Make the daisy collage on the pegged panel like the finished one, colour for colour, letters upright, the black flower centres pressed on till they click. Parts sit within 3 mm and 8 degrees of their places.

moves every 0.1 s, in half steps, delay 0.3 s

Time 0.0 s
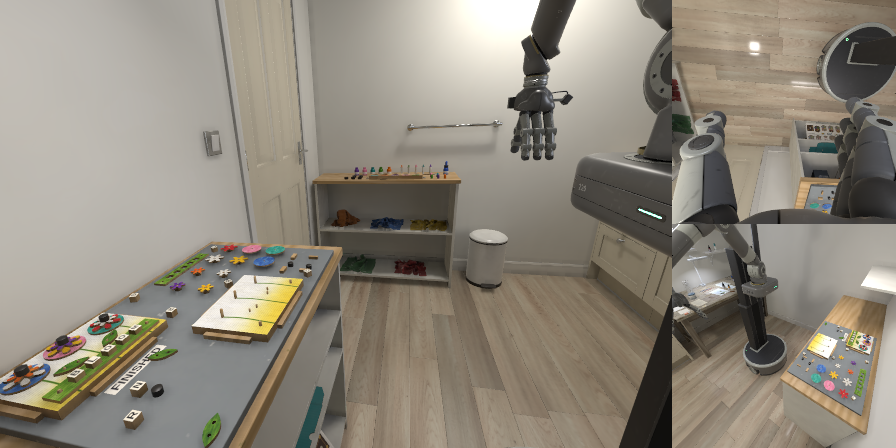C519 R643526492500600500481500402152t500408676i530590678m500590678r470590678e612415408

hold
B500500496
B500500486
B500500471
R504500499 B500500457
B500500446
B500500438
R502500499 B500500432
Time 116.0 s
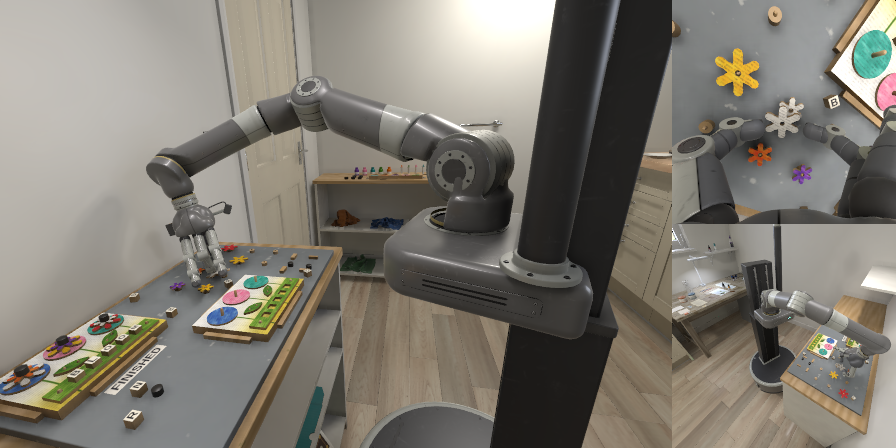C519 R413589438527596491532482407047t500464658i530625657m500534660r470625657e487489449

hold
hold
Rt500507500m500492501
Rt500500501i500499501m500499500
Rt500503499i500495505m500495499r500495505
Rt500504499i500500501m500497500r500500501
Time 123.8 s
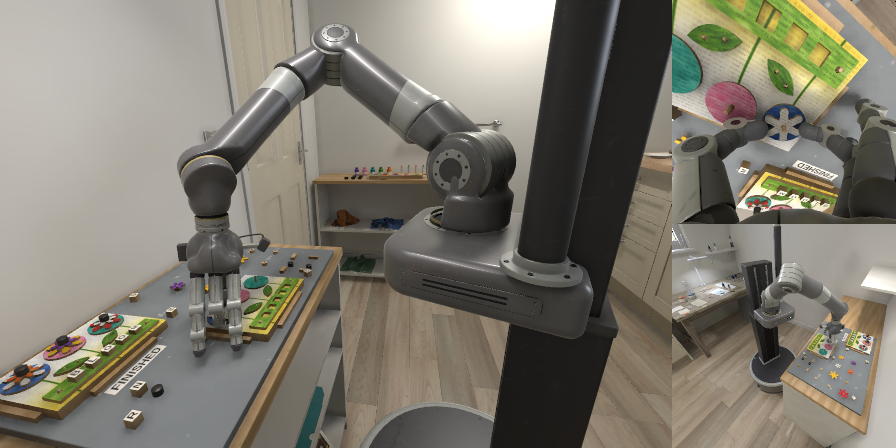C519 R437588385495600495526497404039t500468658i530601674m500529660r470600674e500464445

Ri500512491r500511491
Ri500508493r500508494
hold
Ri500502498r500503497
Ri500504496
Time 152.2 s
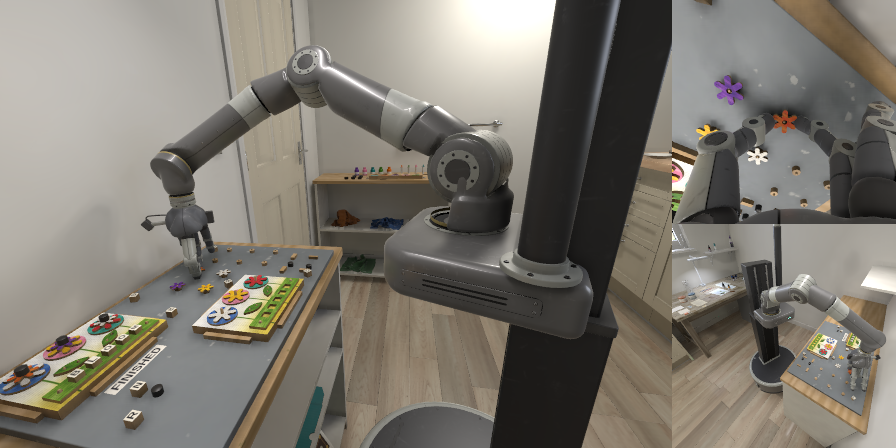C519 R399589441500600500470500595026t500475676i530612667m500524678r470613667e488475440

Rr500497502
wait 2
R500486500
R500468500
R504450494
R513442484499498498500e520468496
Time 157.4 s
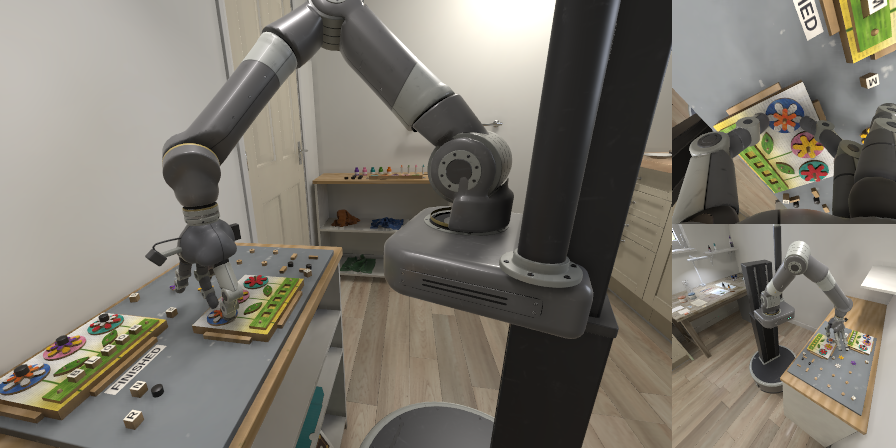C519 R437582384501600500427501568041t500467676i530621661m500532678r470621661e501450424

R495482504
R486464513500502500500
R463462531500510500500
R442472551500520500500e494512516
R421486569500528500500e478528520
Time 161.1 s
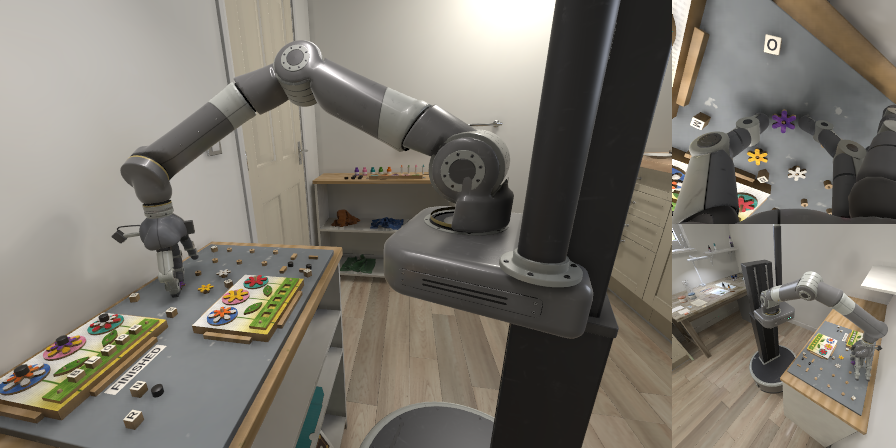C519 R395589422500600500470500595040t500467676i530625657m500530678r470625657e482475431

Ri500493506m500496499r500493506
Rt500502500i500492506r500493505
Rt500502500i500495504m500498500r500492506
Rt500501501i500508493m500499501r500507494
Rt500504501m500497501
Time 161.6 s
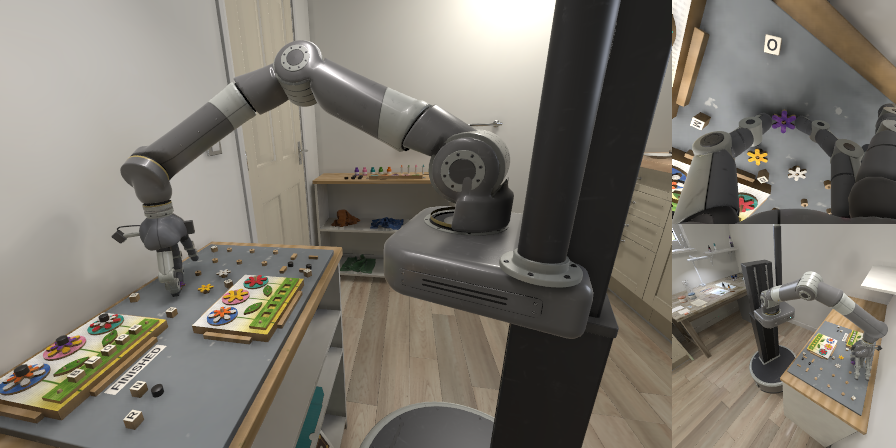C519 R395589422500600500470500595030t500472675i530620661m500525677r470620661e482475431

Rt500499500i500507494m500501500
Rt500502499i500499501m500497499r500499501
Rt500501499i500493506r500494505
Rt500503499m500495499r500493506
Ri500493505r500492506
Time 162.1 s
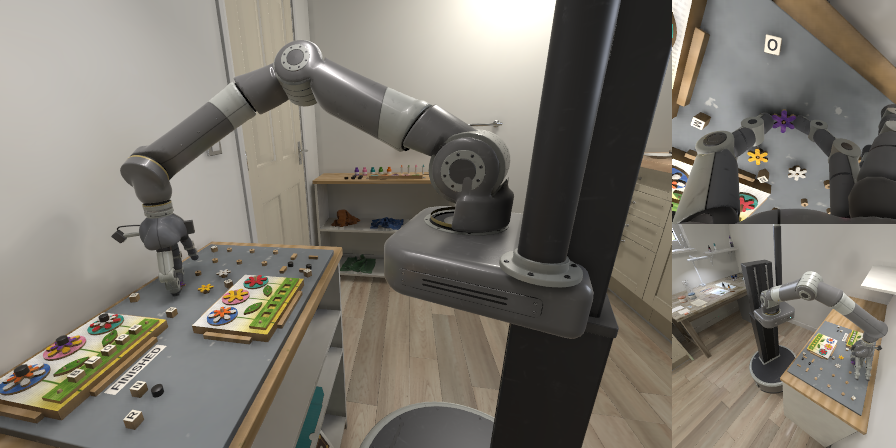C519 R395589422500600500470500595027t500473676i530624658m500524678r470623658e482475431

Ri500495504m500496499r500493505
Ri500495504
Ri500496503r500497502
R500498500i500498501
R500486500e507496506
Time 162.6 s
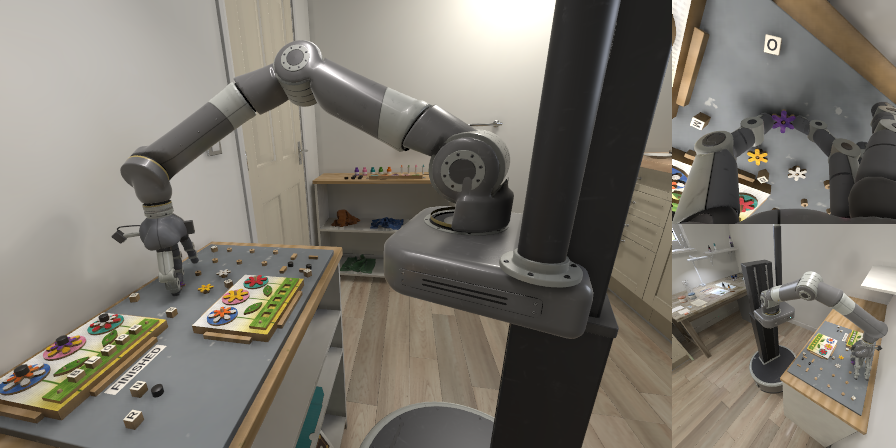C519 R395589422500600501470500595026t500473675i530615665m500522678r470614665e482475431

R502468499i500499500
R509448496500498500500
R524438490500494500500
R557448475500482500500
R591468463500470500500e562432508
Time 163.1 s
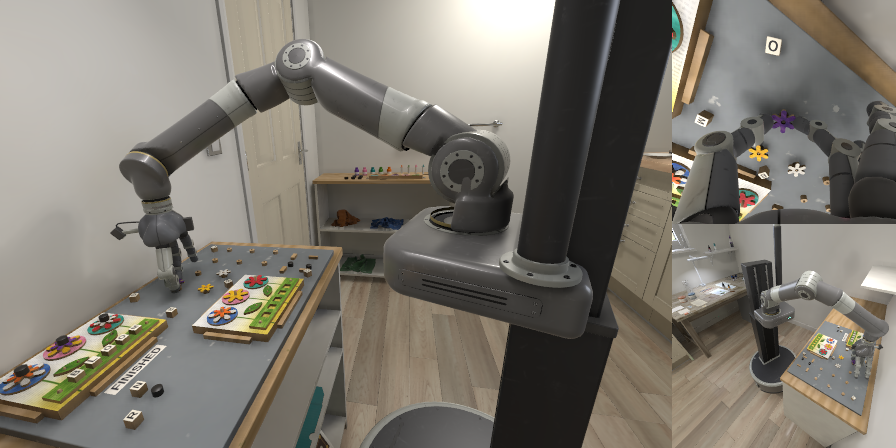C519 R395586422500600501470499595026t500473675i530611667m500522678r470611667e484473432

R608484453499460498500e568434510
R612496452499456498500e563442503
R605502455499460498500e556450500
R594506459499466498500e547462497
R577514467499474498500e533476496
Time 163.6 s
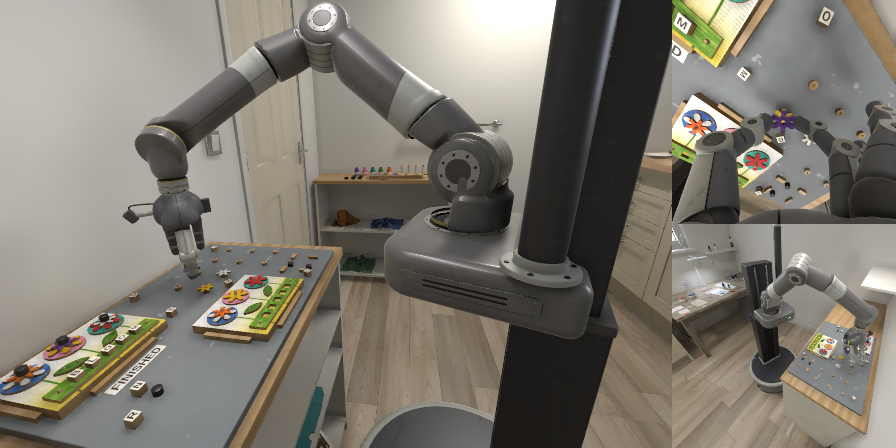C519 R413574413499600501451499587026t500473675i530610668m500522678r470611667e497457432

R557522475499482498500e517488499
R533526486499490498500
R517524493
R507516497
hold
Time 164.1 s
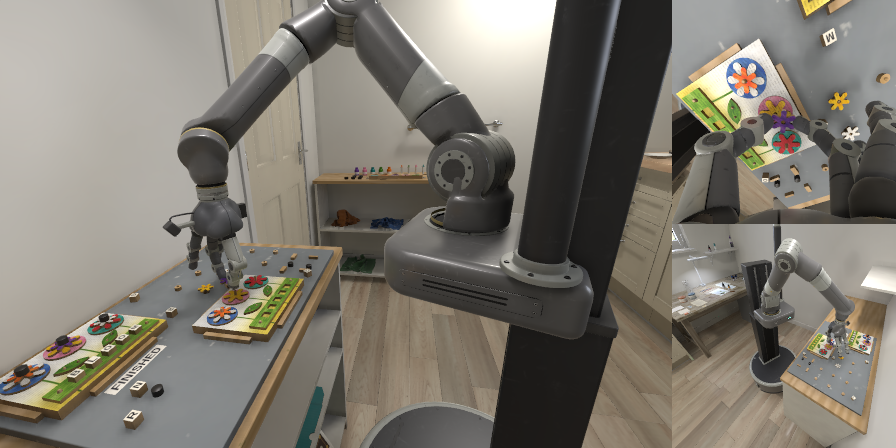C519 R436577403499600501427498569026t500473675i530610668m500522678r470611667e509447430

hold
hold
hold
hold
hold
R498502501
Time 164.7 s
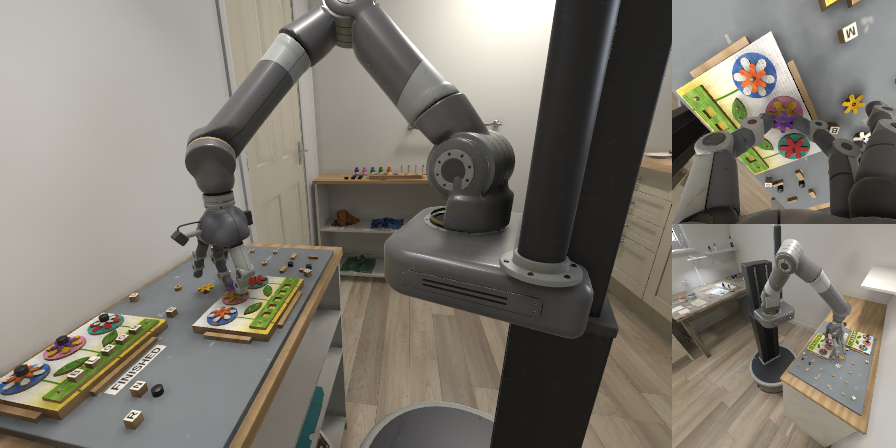C519 R438581402500600501426499568026t500473675i530610668m500522678r470611667e508448431

hold
R499504503
R501504502
R500506500
R500506500
R500504500
hold
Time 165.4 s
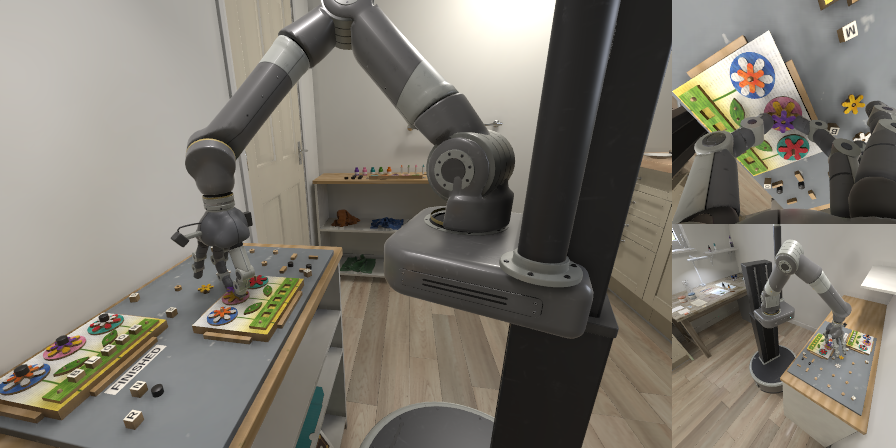C519 R438582402500600501426499568026t500473675i530610668m500522678r470611667e508448431

hold
Rt500501500m500498500
Rt500501500m500499500
Rt500498500m500502500
Rt500497500m500503500
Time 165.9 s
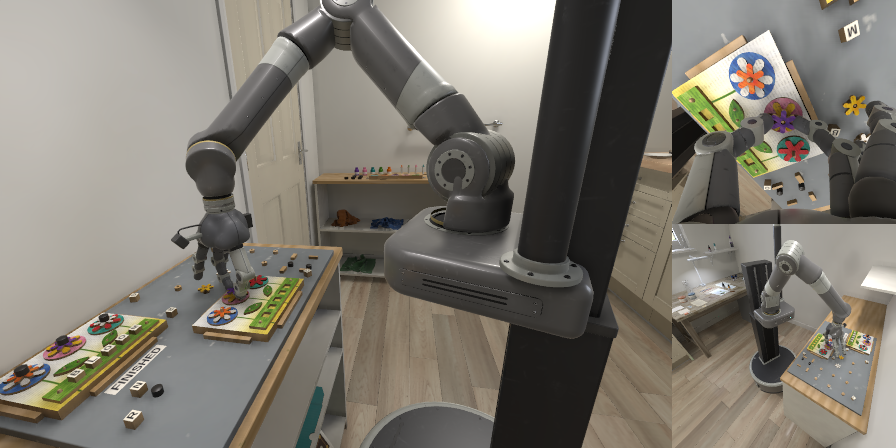C519 R438582402500600501426499568026t500473676i530610668m500522678r470611667e507449431

Rt500496500m500504500
Rt500496500i500504497m500506500r500504497
Ri500509494r500508494
Ri500510493r500510492
Ri500509493r500509493
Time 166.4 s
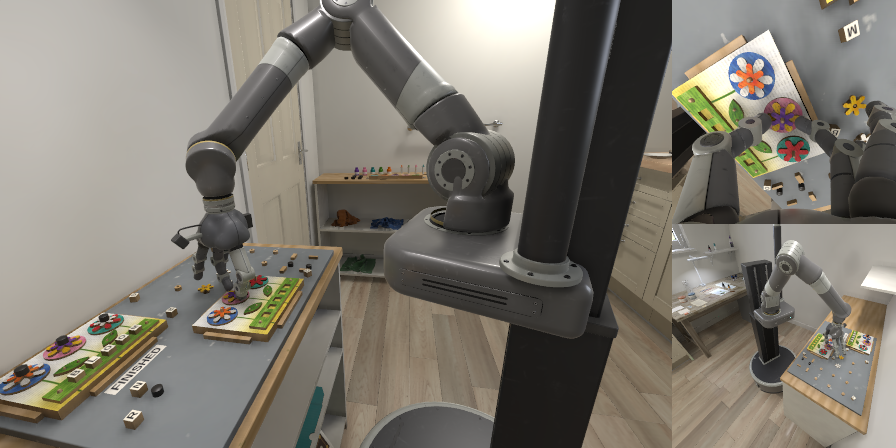C519 R438582402500600501426499568033t500470676i530610667m500526678r470611667e507449431

Rm500501500
Ri500504497
Rr500501499
Ri500501499r500501499
hold
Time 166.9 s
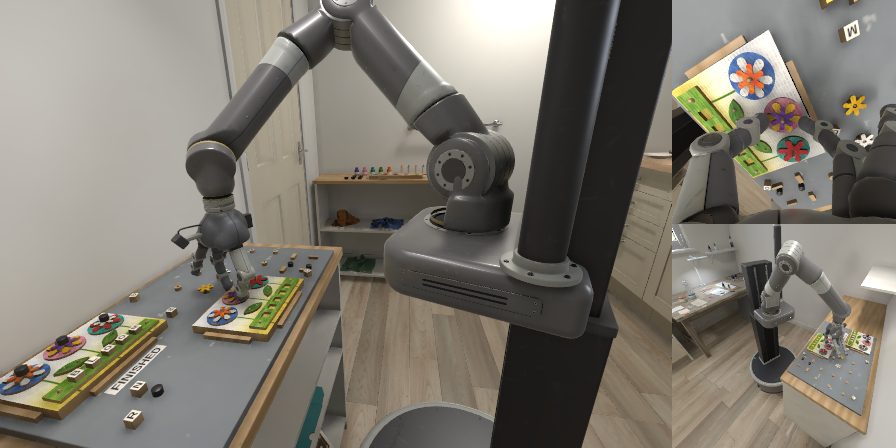C519 R438582402500600501426499568039t500468676i530625657m500530678r470624658e507449431

R499490503
R497472508
R485464526500492500500
R469466550500480500500
R456478574499468498500
R446490593499456498500e493540553
R445500596500452500500
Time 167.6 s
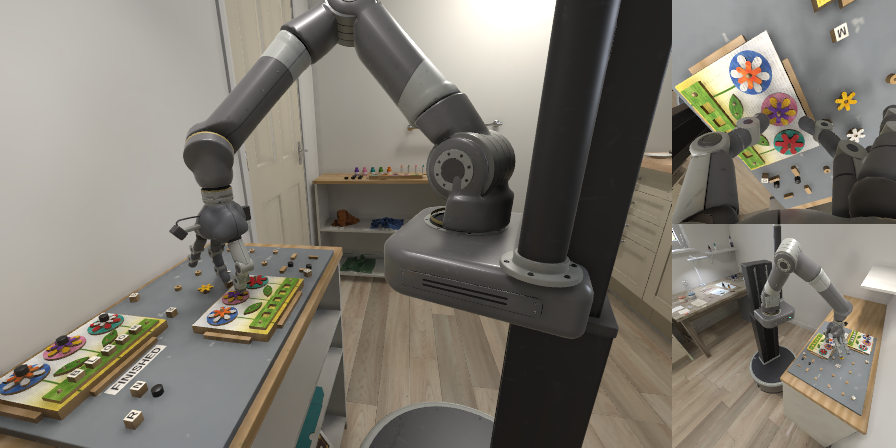C519 R437577405499600501425499566039t500468676i530625657m500530678r470624657e510447431

R449506588500456500500
R457516571500466500500
R467528556500478500500
R481532537502488499500
R491530515503494501500
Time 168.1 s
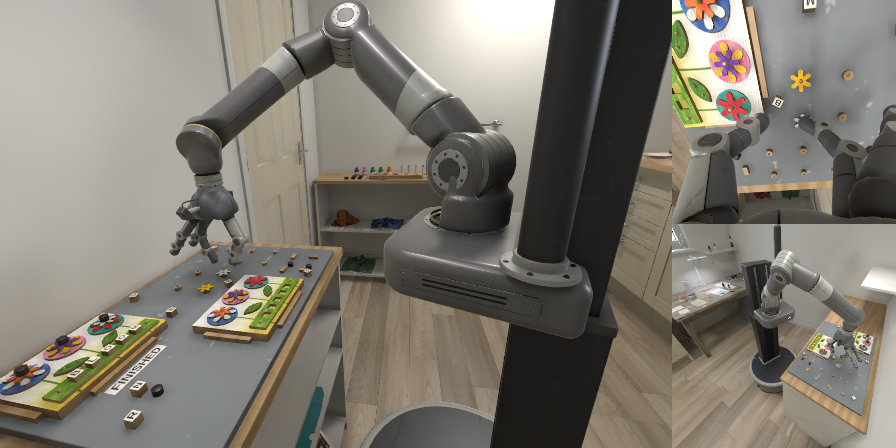C519 R424575428500600500406500533039t500468676i530625657m500530678r470624657e508456443

R496520502
R500510500
hold
hold
hold
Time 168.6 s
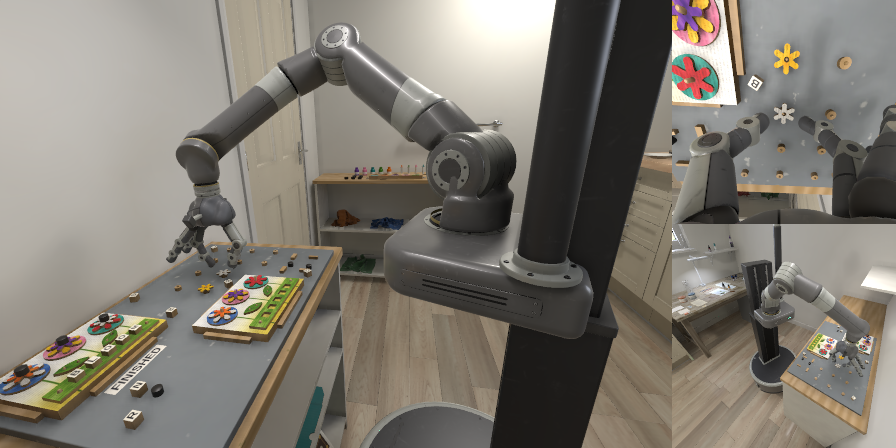C519 R419583437501600500402501522040t500468676i530625657m500530678r470624657e503464447

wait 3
R501508502
R501518502498500501500
R500524500
R500524500
R500518500e495514509
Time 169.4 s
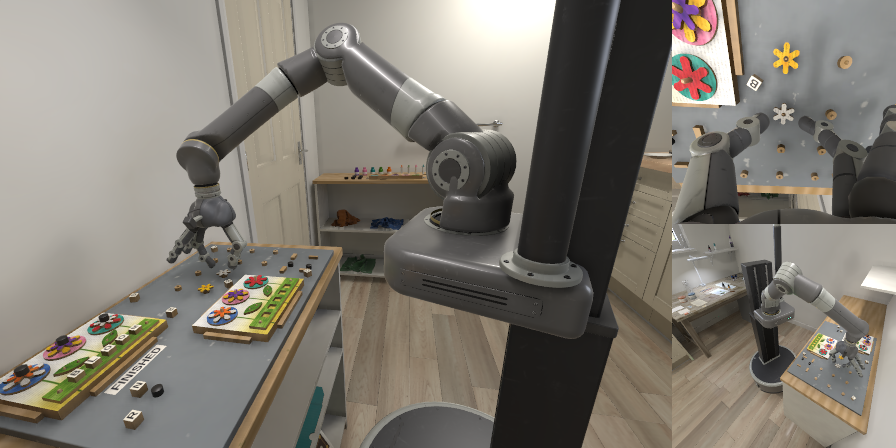C519 R419583437500600500402500522040t500468676i530625657m500530678r470624657e503464447

R500512500
R501506502
hold
hold
Rt500504500m500496500
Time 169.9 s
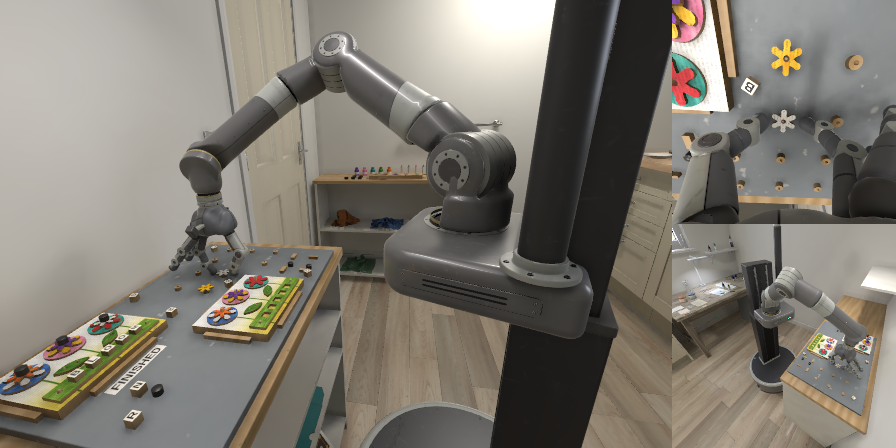C519 R419589437500600500402500522040t500468676i530625657m500530678r470624657e502467449

Rt500505500m500490500
Rm500495500
Rt500505500m500495500
Rt500505500m500497500
Rt500499500m500499500
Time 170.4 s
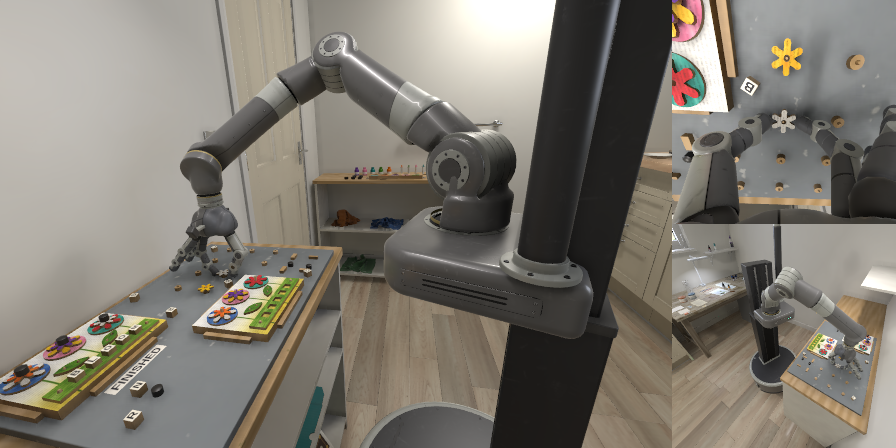C519 R419589437500600500402500522030t500471676i530625657m500525678r470624657e502468449

Rt500502499i500497503m500495498r500497502
Ri500493506r500494505
Rt500504499i500493506r500494505
Ri500494505m500496499r500495504
Ri500495504r500494504
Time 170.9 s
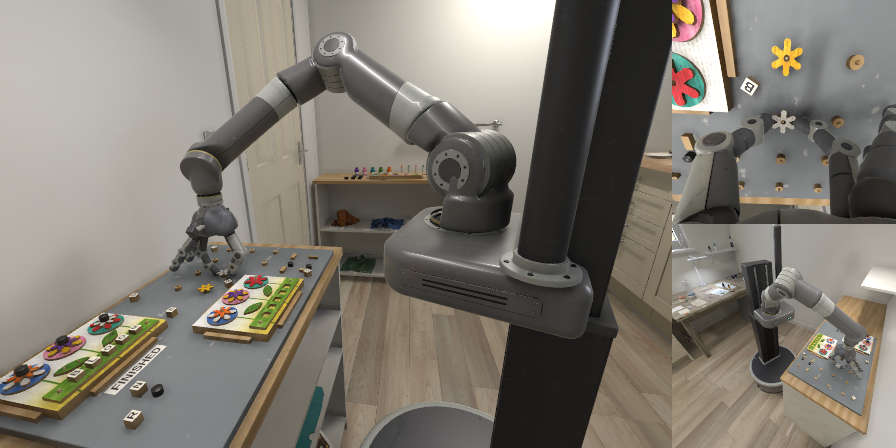C519 R419589437500600500402500522026t500473676i530623658m500523678r470622658e502468449

Ri500496503r500494504
hold
hold
Ri500498501r500498502
hold
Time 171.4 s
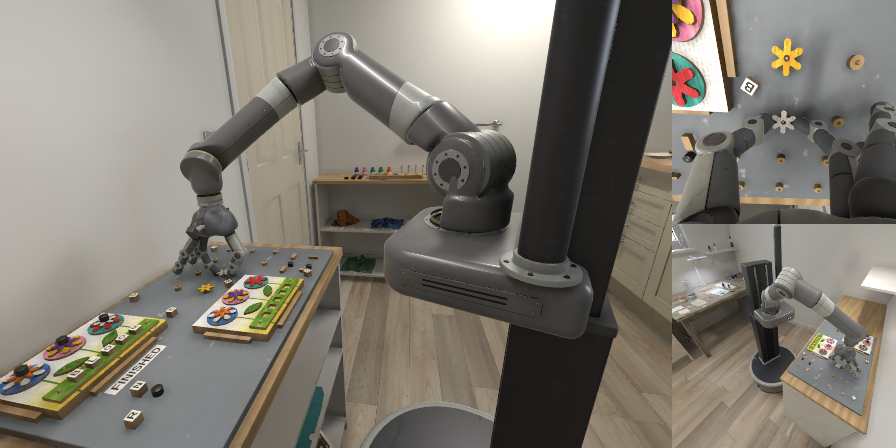C519 R419589437500600500402500522026t500474676i530614665m500522678r470614665e502468449

Ri500498501r500498502
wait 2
R500484500
R502468499
R508448494500502500500
R520438487500508500500
R548448466500526500500
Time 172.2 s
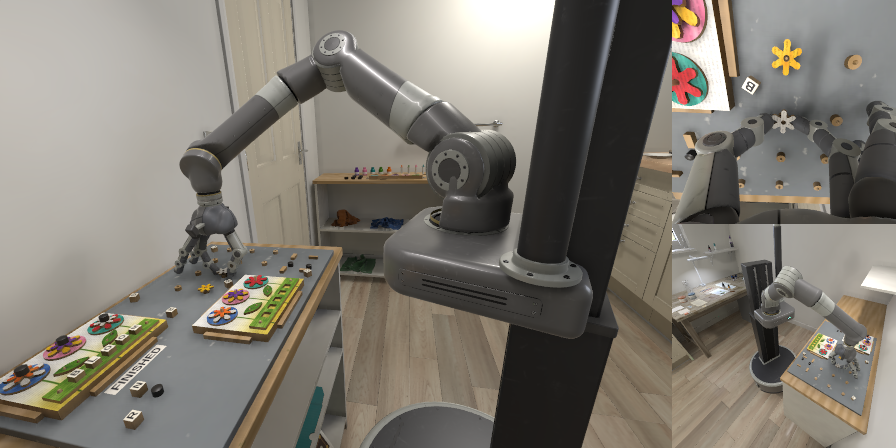C519 R419587437500600499402500522026t500474676i530611667m500522678r470610668e502467449

R575468448500544500500e551438471
R586488443500554500500e549442468
R584502446499552498500e540450465
R568512455499540498500e525466472
R550520465499528498500
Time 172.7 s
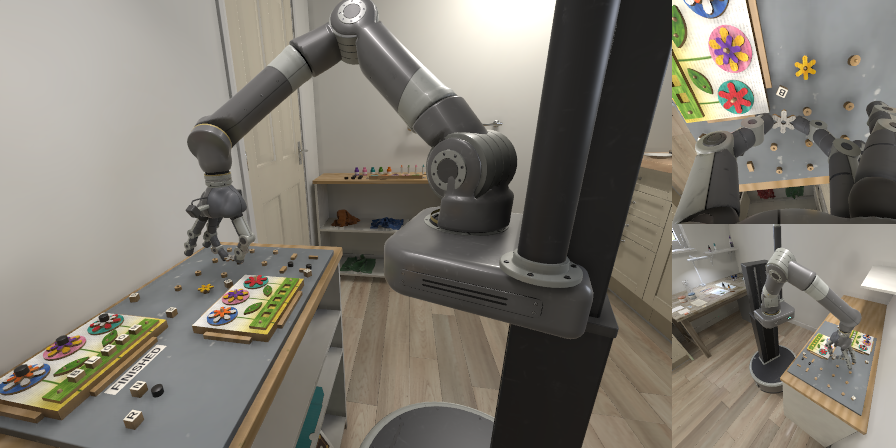C519 R431575428499600500411499545026t500474676i530611667m500522678r470610668e512453443

R531526480499516498500
R516526491
R505516496
hold
hold
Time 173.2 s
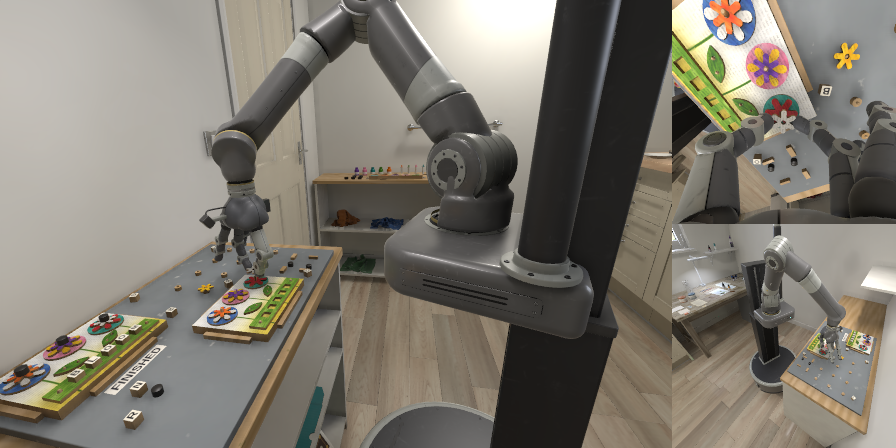C519 R445579418500600500427499569026t500474676i530611667m500522678r470610668e518445436

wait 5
R500502500500498500500
R500504500
R500506500
R500506500
R500506500
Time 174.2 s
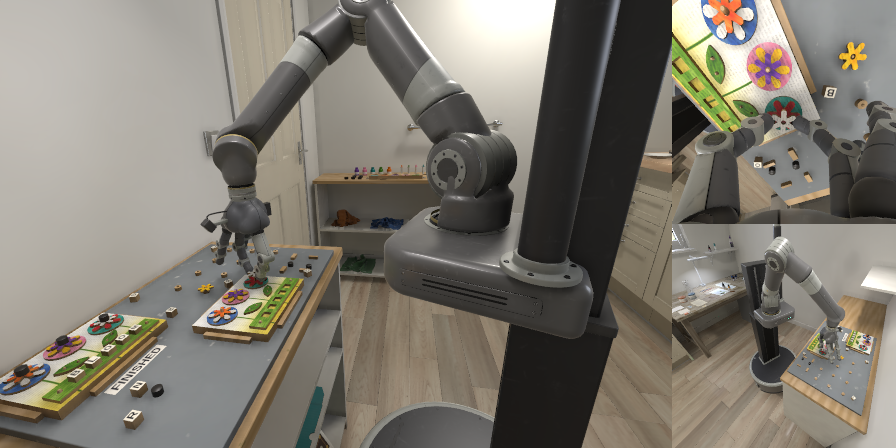C519 R446581418500600500427500568026t500474676i530611667m500522678r470610668e517446437

R500504500
hold
hold
Rt500502499i500499500m500497499
Rt500501500i500499500m500499500
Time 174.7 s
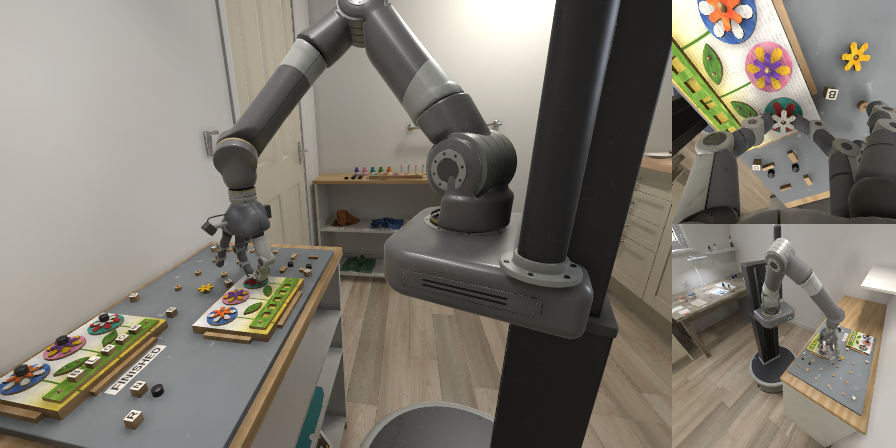C519 R445582418500600500426500568026t500474676i530611667m500522678r470610668e516446437

Rt500499500i500501500m500501500
Rt500498500i500501500m500502500
Rt500496500m500503500
Rt500495500m500504500
Ri500506495m500505500r500507495
Rt500498500i500510493r500510492
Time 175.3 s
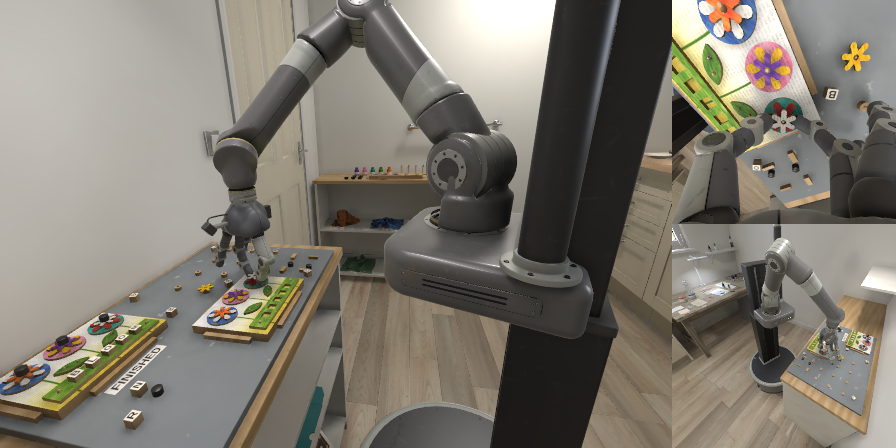C519 R445582418500600500426500568029t500472676i530612667m500524678r470610668e516446437

Ri500510492r500511492
Ri500507494r500508494
Ri500503497
Rr500502498
hold
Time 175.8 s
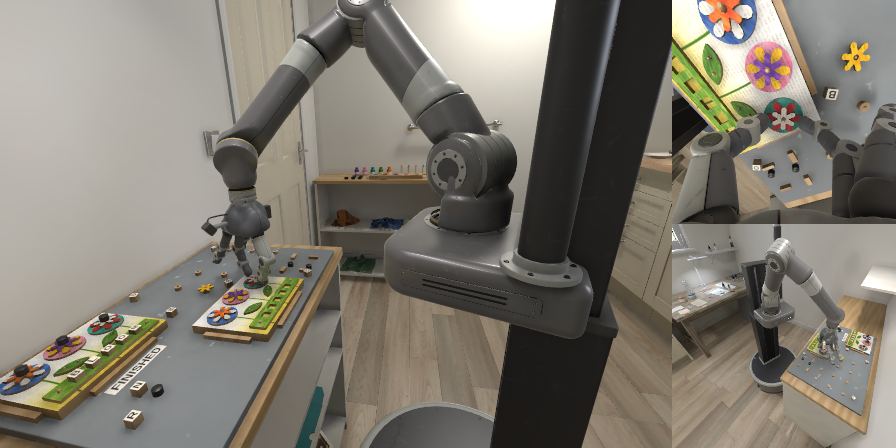C519 R445582418500600500426500568038t500468676i530620661m500529678r470623659e516446437

Ri500505496
Rr500503497
R500494500
R500486500
R500478500
R500474500
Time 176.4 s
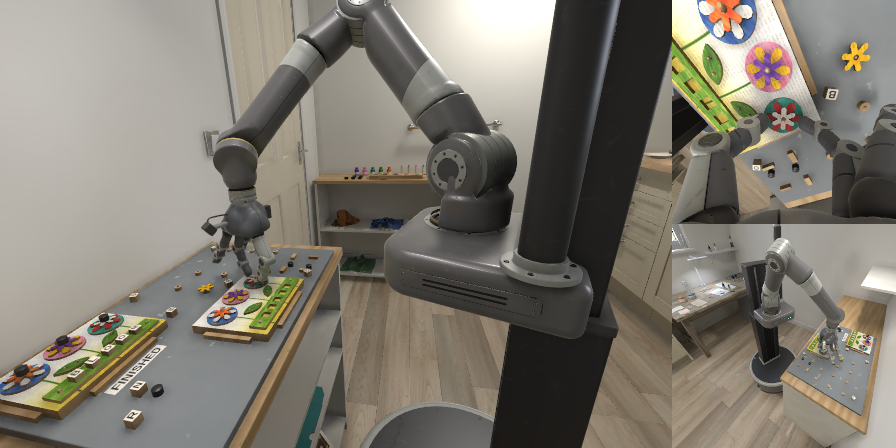C519 R445582418500600500426500568038t500468676i530623658m500530678r470622660e516446437

R500484500
hold
R500500500
hold
R503498501500502500500t500504500m500496500r500503497
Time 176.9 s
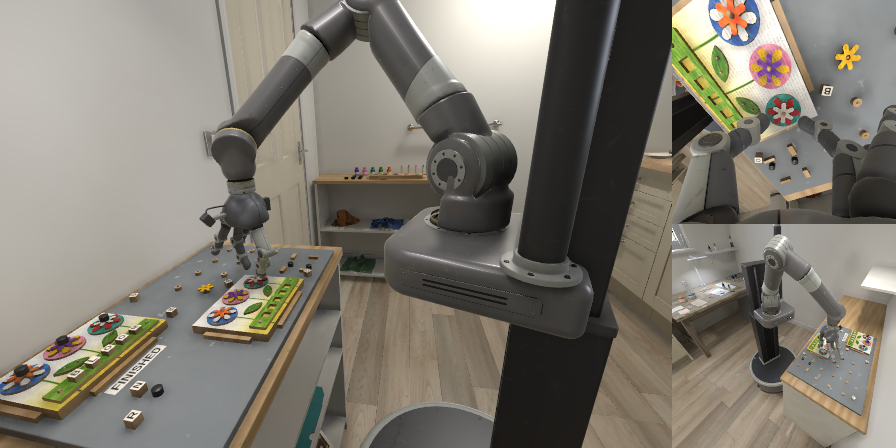C519 R445577418500600500426500568038t500468676i530625657m500530678r470622659e519444435

R514490507500514500500t500505500m500495500
R528482514500530500500t500505500
R542484521501556502500t500501500m500499500r500503497e540472481
R550490524501578502500t500503499i500497503m500496499r500501499
R550496524500588500500t500501500i500499500m500498500r500503497
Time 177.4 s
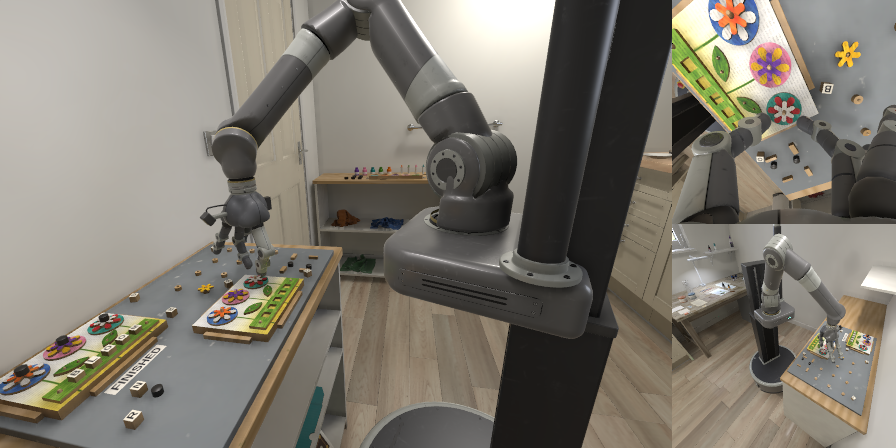C519 R447577419500600500430500571033t500471676i530625657m500527678r470622660e520443435

R544498522502590499500t500503499i500497502m500496499r500501499
R542500521502590499500t500501501i500502498m500500501r500504496
R544502522502590499500t500502500i500501500m500497500r500504497e520482470
R547504523502588499500t500499500i500502498m500501500r500505495e518486475
R547508523502586499500t500500501m500501500e513488479
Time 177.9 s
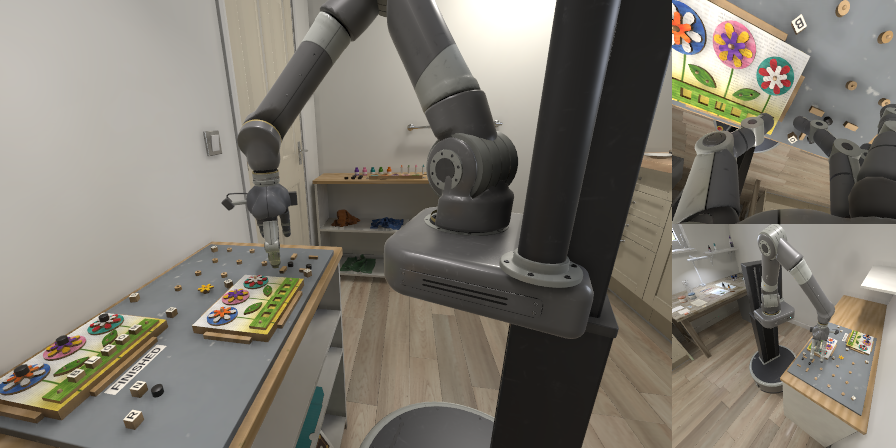C519 R459574425500600501493499600026t500474675i530622659m500523677r470620661e529435426

R544518522502578499500t500500501i500501499e505494487
R539526520501564497500
R525528513501536497500
R513526505t500500499
R504516500500500500500
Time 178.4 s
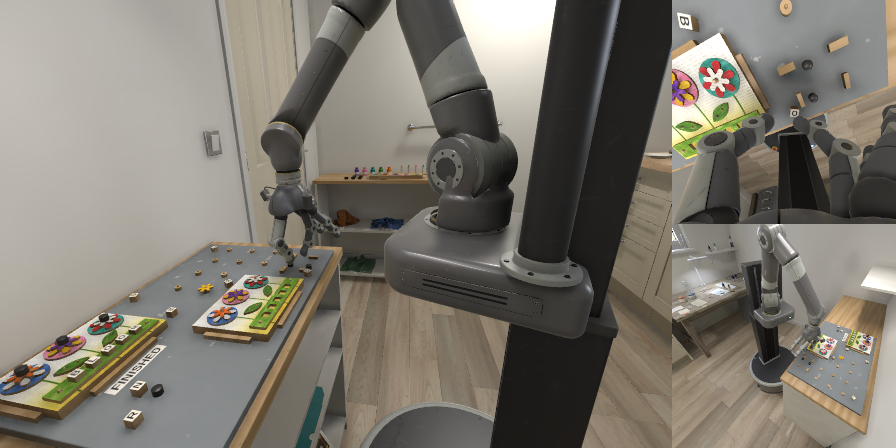C519 R473577431502600502573497568025t500475676i530625656m500523678r470624657e533431419

hold
hold
hold
hold
hold
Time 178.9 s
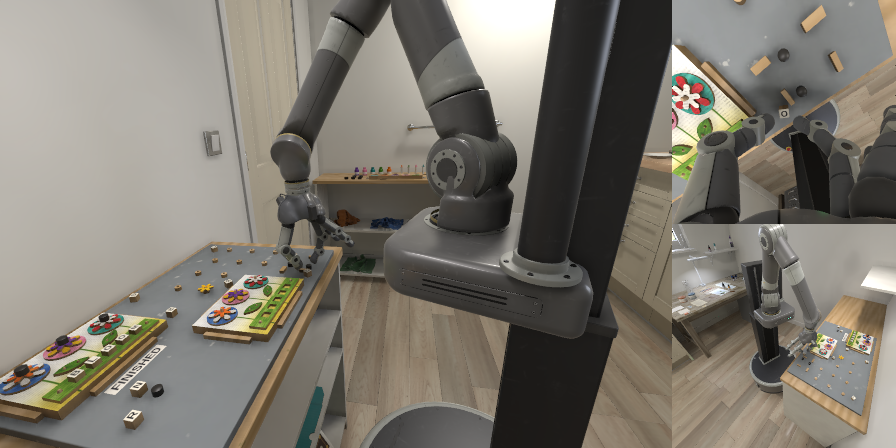C519 R476582432503600502580497560025t500475676i530625657m500523678r470624657e531433421

hold
R501510502
R502520504502502499500
R500524504
R501524502
R500518500
R500514500
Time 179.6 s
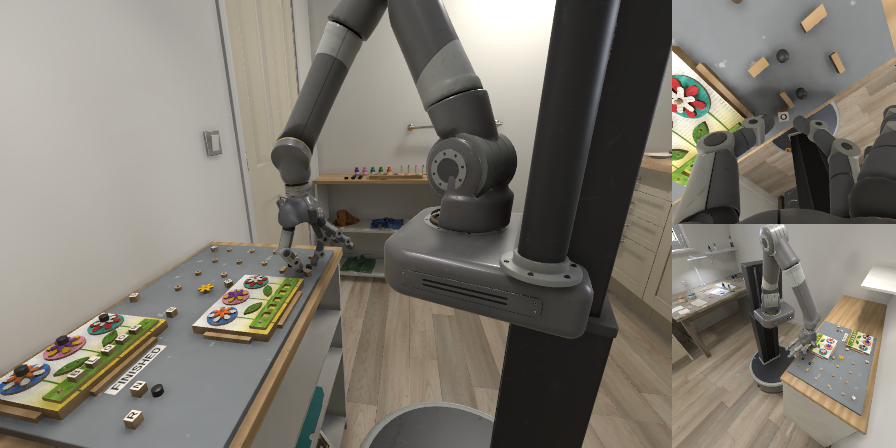C519 R476585433503600502580496560025t500475676i530625657m500523678r470624657e529433422

hold
hold
hold
hold
Rt500503500m500496500
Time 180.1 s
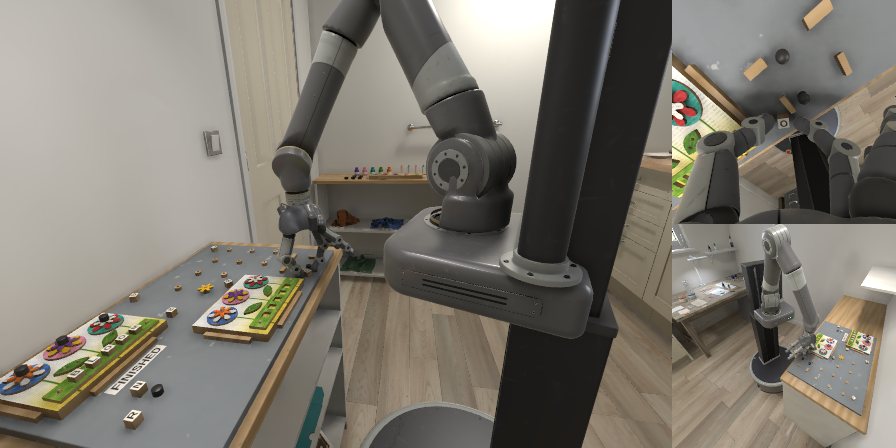C519 R476588433503600502580496560025t500475676i530625657m500523678r470624657e526436424

Rt500507500m500493500
Rt500503500i500497503m500496499r500498502
Rt500502500i500500501m500498500r500501500
Rt500504500m500496500
hold
Rt500499500m500501500
Rt500502499i500499500m500496498r500498502
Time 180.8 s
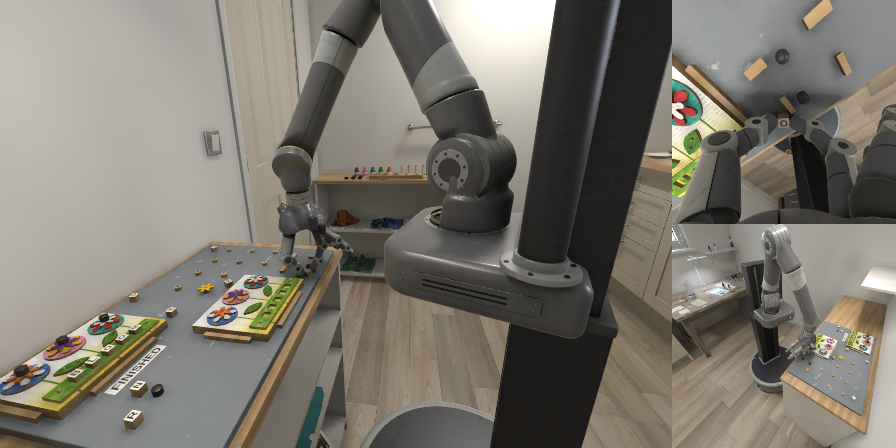C519 R476588433503600503580496560016t500479676i530624658m500518677r470624657e526435424

Ri500496503m500494498r500494505
Rt500504499i500494505r500492507
Ri500497503r500493506
Ri500499501r500493505
Rr500496503
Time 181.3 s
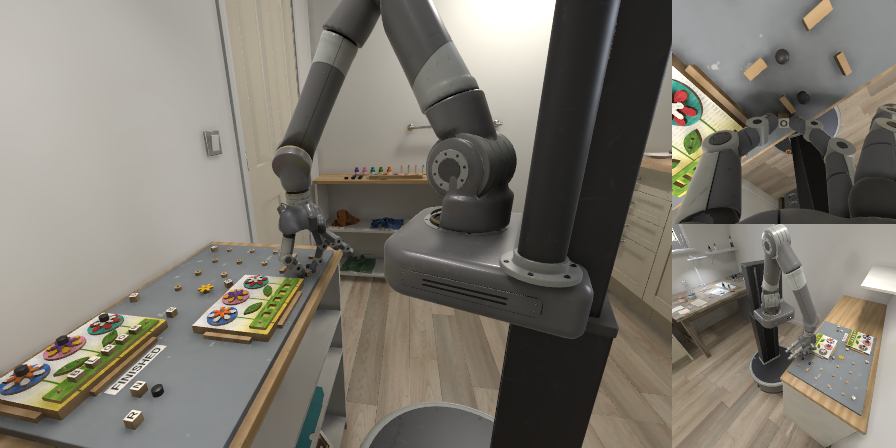C519 R476588433503600503580496560013t500480676i530617663m500516678r470621660e526435424

Ri500499501r500497502
Rr500496503
hold
hold
hold
hold
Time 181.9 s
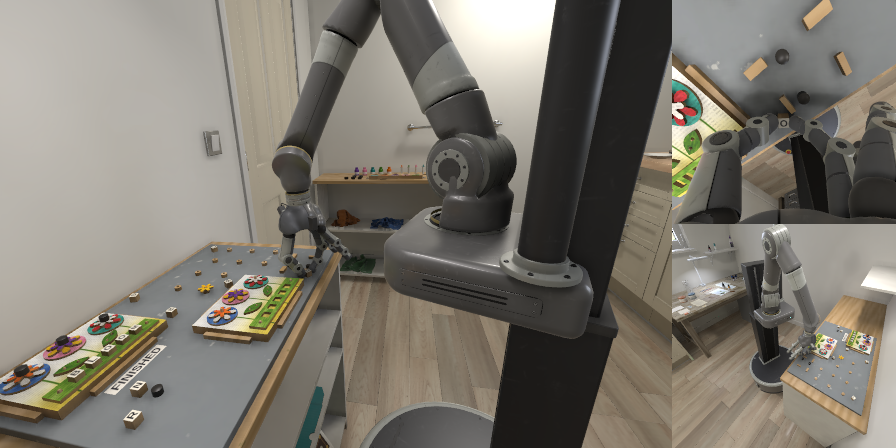C519 R476588433503600503580496560013t500480676i530614666m500516678r470612667e526435424

R500486500
R499470498
R499452494500498500500
R497442488500488500500
R493452479500456500500e536482478
R492472471500426500500
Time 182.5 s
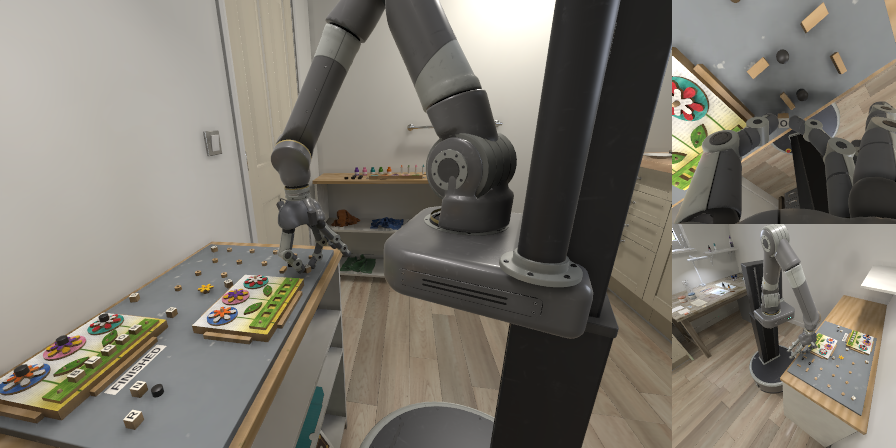C519 R475584432503600503580496560013t500480676i530614666m500516678r470610669e528434422

R491486469497412499500
R488492468497410499500
R490496472500410500500
R492498471500410500500
R493498473500410500500e507504517
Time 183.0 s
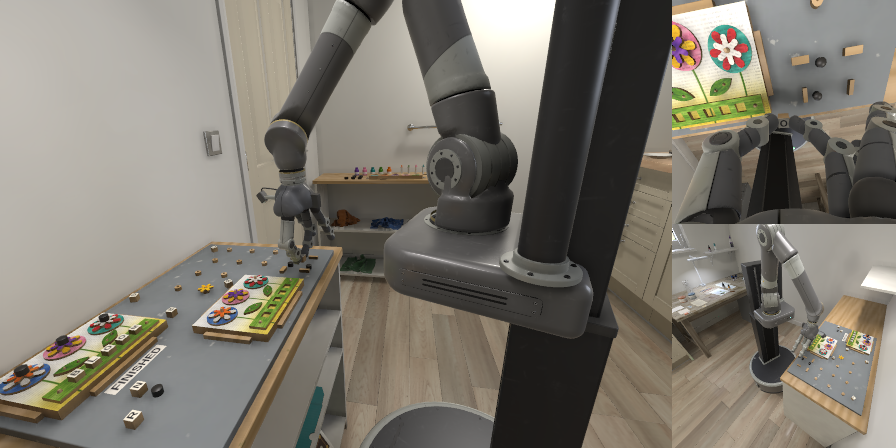C519 R473574425501600504526496596013t500480676i530614666m500516678r470610669e536430416

R492498475498410501500
R492500475497412499500
R492500475499412498500
R492500475500410500500e501510528
R493500475498410501500e502512536
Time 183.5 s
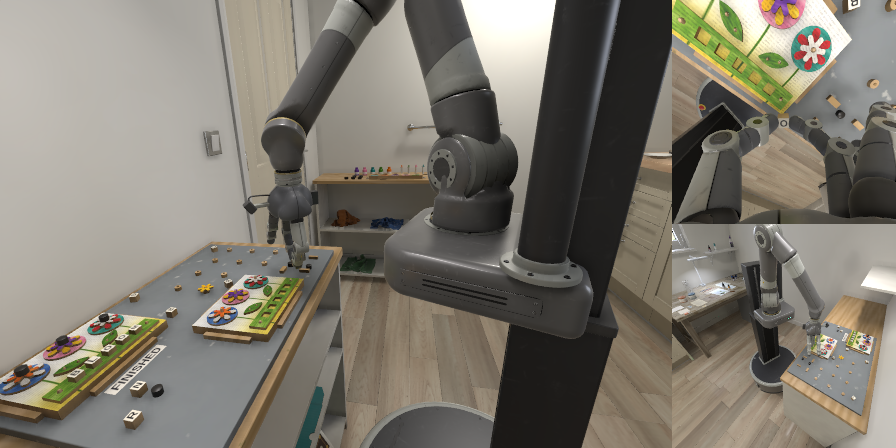C519 R471574418498600503451496587013t500480676i530614666m500516678r470610669e537430419

R492500477498412501500e499514538
R492500475500412500500e497518538
R492500475500410500500e494522542
R492500475500410500500e490524543
R491502474500410500500
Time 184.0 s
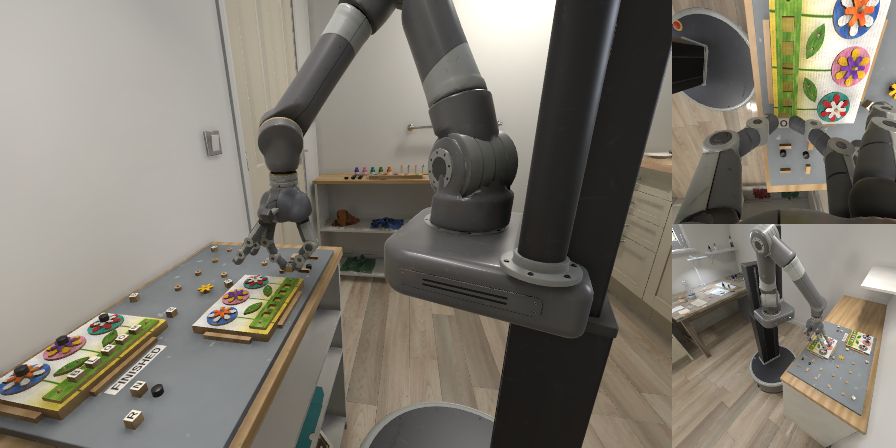C519 R468574411496600500402496520013t500480676i530614666m500516678r470610669e537433427

R490504472500410500500
R489506470500412500500
R489510470500412500500
R489518470500416500500e465536535
R489524470500428500500e460536528
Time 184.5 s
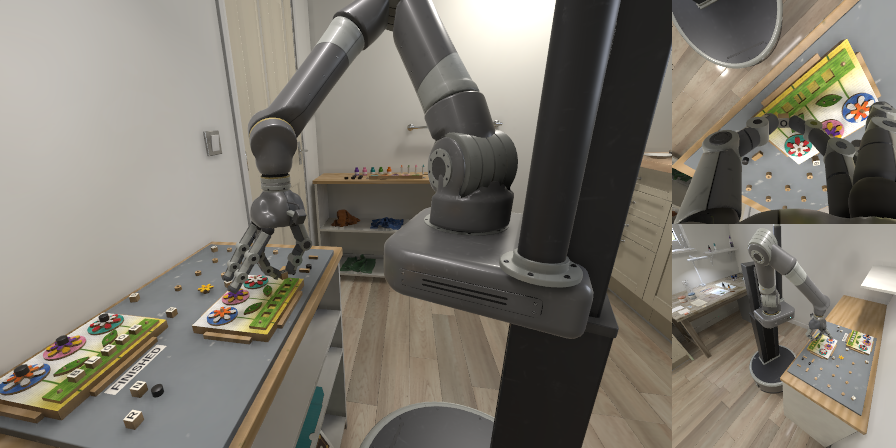C519 R465574404497600498422496438013t500480676i530614666m500516678r470610669e534439438

R493526479500458500500
R498524490500484500500
R500514496
hold
hold
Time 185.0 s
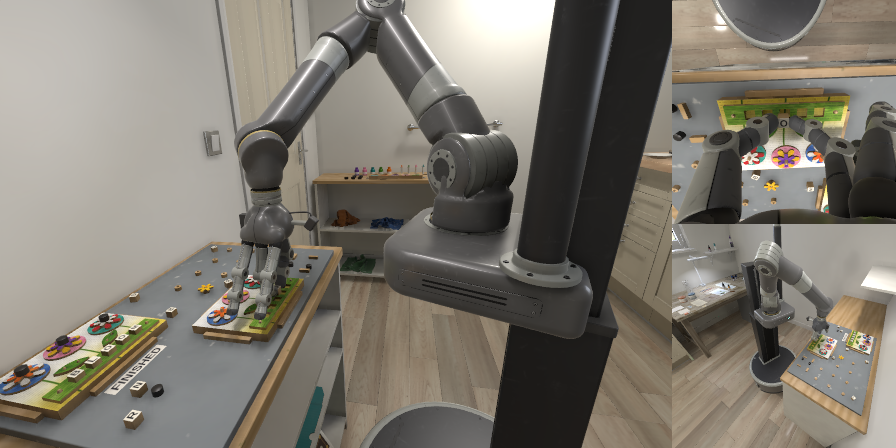C519 R463580397499600497471497404013t500480676i530614666m500516678r470610669e525448446

hold
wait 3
R500502500
R500504500
R502504499
R503504501
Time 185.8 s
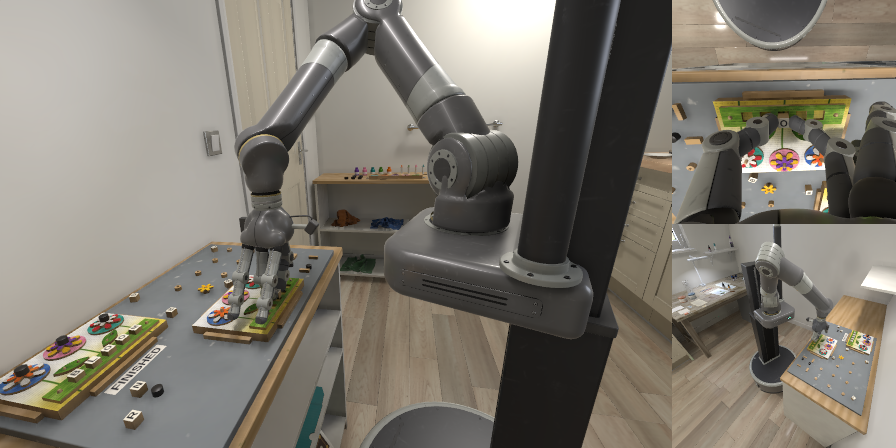C519 R463581396499600496472496404013t500480676i530614666m500516678r470610669e523449446

R501506502
R500508500
hold
R500502500
hold
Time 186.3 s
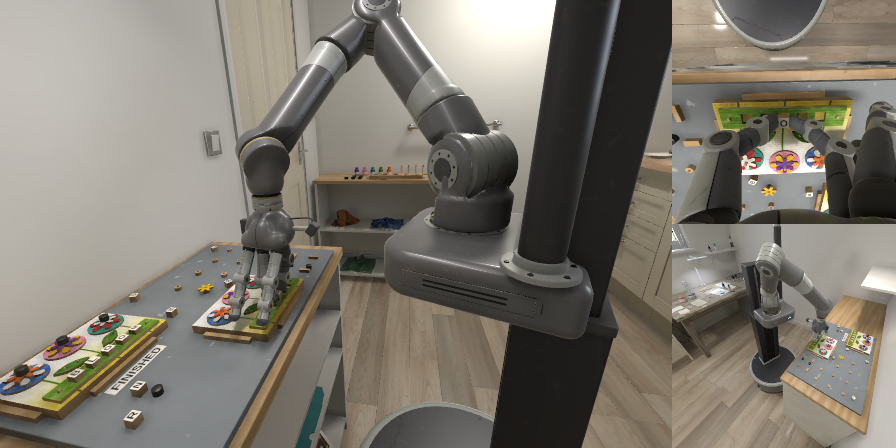C519 R463582397499600496472496404013t500480676i530614666m500516678r470610669e523449446

hold
Rt500502499m500497499
Rt500499500m500499500
Rt500498500m500501500
Rt500497500m500503500
Rt500495500m500504499
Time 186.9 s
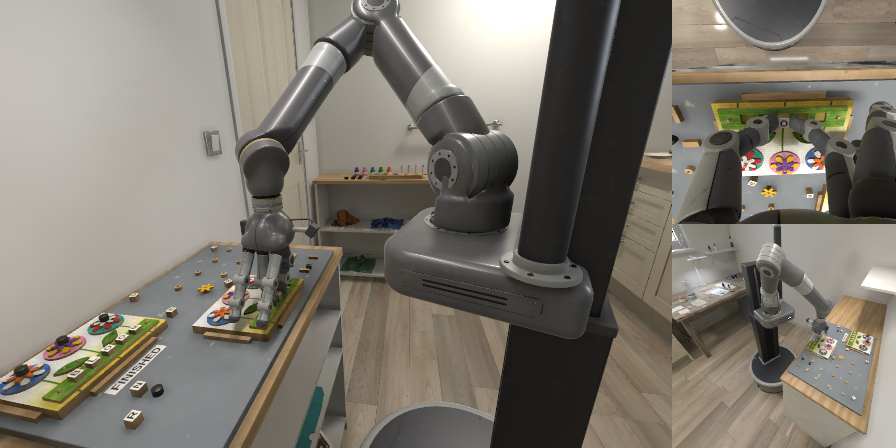C519 R463583397499600497472497404013t500481675i530614666m500517678r470610669e522449446

Rm500504500
Rt500494501
hold
Rt500495501
hold
